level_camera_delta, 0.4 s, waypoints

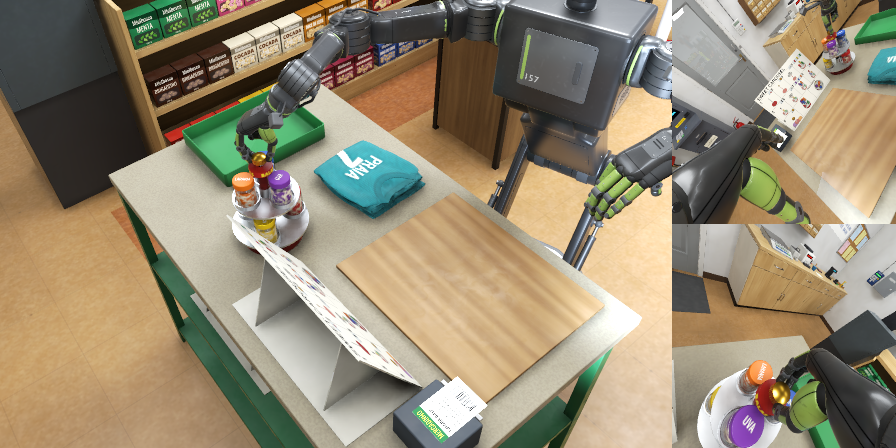R -218 888 1053, 0 100 -2, -97 1 22, 23, tips 12 29 124, 23 67 125, 6 66 124, -10 41 62, -21 40 56. L 440 753 748, 1 100 0, 97 -1 23, 96, tips 15 12 123, 21 -106 124, 4 -106 125, -13 -107 122, -28 -104 102. Base. Camera 1955, -4 73 69, 100 6 0

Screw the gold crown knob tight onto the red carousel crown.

R500500499500485500506t500497500i500504500m500504500r500500502l499500501 L500500499500500500500 B500500500
